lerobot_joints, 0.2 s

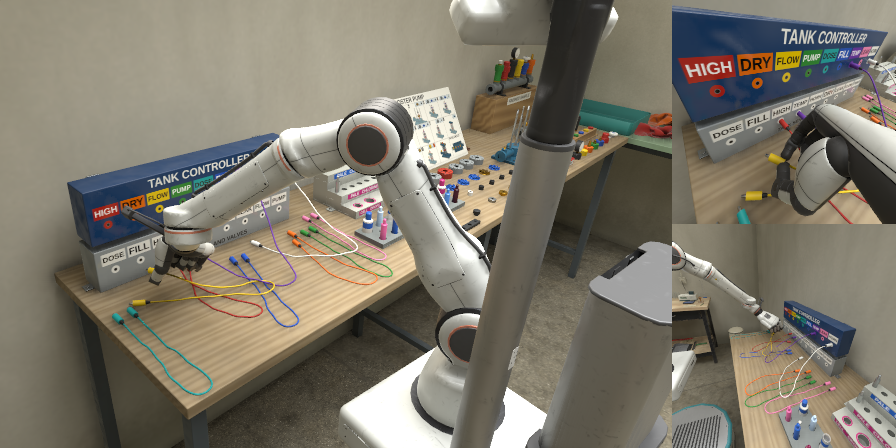R joints -31 28 101 -74 41 126, 717 276 59, 34 31 -89, 68 -74 0, 0, tips 24 52 154, 26 79 157, 9 63 90, -14 59 80, -31 59 73. Torso joints 474. Base. Camera -294 652 746, 66 -60 -46, -65 -76 6
{"j1.pos": -31.1, "j2.pos": 27.7, "j3.pos": 101.0, "j4.pos": -74.4, "j5.pos": 40.8, "j6.pos": 126.4, "grip.pos": 0, "thumb_x.pos": 24.2, "thumb_y.pos": 51.9, "thumb_z.pos": 154.1, "index_x.pos": 26.0, "index_y.pos": 79.3, "index_z.pos": 156.5, "middle_x.pos": 8.9, "middle_y.pos": 63.1, "middle_z.pos": 90.1, "ring_x.pos": -14.2, "ring_y.pos": 58.9, "ring_z.pos": 80.5, "little_x.pos": -30.9, "little_y.pos": 59.0, "little_z.pos": 72.7, "t1.pos": 473.6, "forward.pos": 0.0, "left.pos": 0.0, "turn_left.pos": 0.0}

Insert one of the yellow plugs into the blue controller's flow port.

{"j1.pos": -32.0, "j2.pos": 26.1, "j3.pos": 98.7, "j4.pos": -71.0, "j5.pos": 50.4, "j6.pos": 123.1, "grip.pos": 0, "thumb_x.pos": 26.4, "thumb_y.pos": 64.8, "thumb_z.pos": 148.2, "index_x.pos": 28.7, "index_y.pos": 67.4, "index_z.pos": 149.6, "middle_x.pos": 8.9, "middle_y.pos": 63.6, "middle_z.pos": 88.6, "ring_x.pos": -14.2, "ring_y.pos": 60.2, "ring_z.pos": 79.9, "little_x.pos": -30.3, "little_y.pos": 58.9, "little_z.pos": 72.2, "t1.pos": 473.6, "forward.pos": 0.1, "left.pos": 0.0, "turn_left.pos": 0.0}
